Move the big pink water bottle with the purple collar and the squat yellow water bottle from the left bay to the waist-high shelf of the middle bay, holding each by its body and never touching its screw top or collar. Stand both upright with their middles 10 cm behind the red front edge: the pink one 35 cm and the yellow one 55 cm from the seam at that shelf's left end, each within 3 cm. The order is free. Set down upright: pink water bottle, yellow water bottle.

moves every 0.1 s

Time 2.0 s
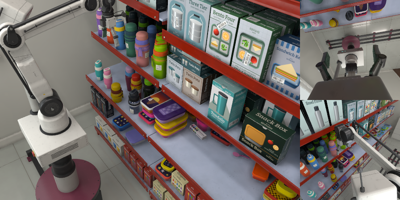C538 R442694631500600500559500419126e332655570

hold
B500498502
B500491507
B500482513
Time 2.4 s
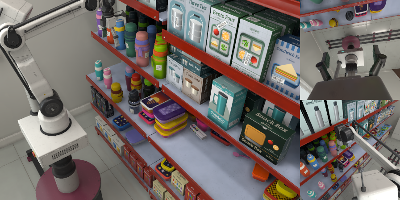C538 R442693631500600500560500420126e333655569

B500473520
B499466527
B498458533
B497451538
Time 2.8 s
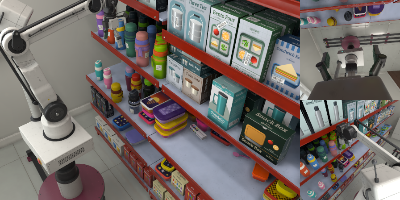C538 R446693626500600500566500425126e341655557

B496444542
B493439546
B490436549
B488433552
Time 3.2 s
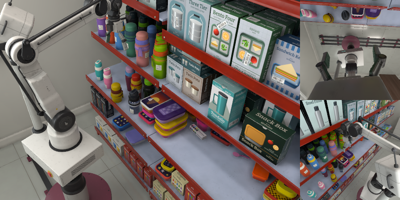C538 R452693616500600500576500435126e358655534

B485432553
B482432553
B480434552
B478438550
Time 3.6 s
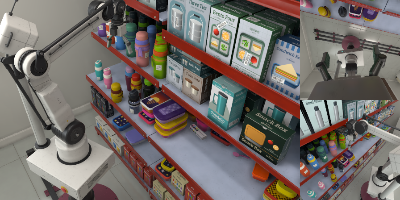C538 R457694604500600500586500448126e377655508

B476442548
B476447545
B477452541
B479459535
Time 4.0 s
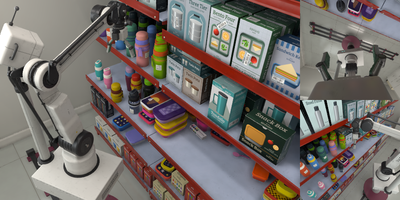C538 R459693593500600500591500459126e393655486

B481466530
B484474524
B487481518
B492488511
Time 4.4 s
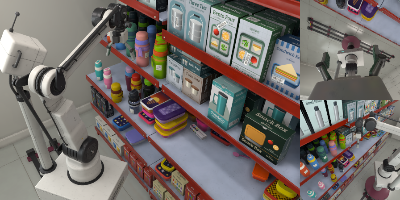C538 R460693586500600500594500466126e402655474

hold
hold
hold
hold
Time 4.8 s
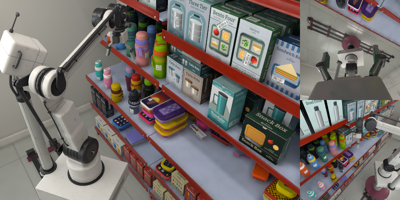C538 R460693585500600500594500466126e403655473

hold
hold
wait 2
R500503500e500503500
R500509500e500509500
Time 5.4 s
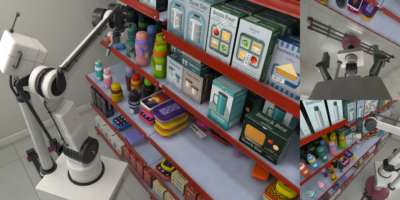C538 R460694585500600500594500466126e403655473

R500517500e500517500
R500524500e500523500
R500531500e500526499
R500532500e500527499
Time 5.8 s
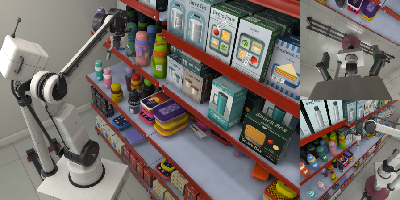C538 R460701585500600500594500466126e403661473

R500531500e500527499
R500528500e500527500
R500527500e500527500
R500526500e500527500
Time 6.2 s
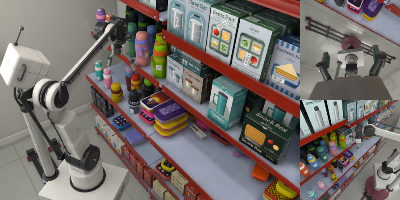C538 R460711585500600500594500466126e403670472

R500526500e500527500
R500526500e500527500
R500527500e500527500
R500527500e500527500
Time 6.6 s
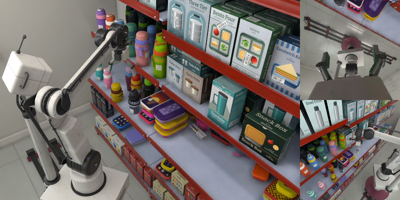C538 R460719585500600500594500466126e403679472

R500526500e500527500
R500527500e500527500
R500527500e500527500
R500524500e500527501
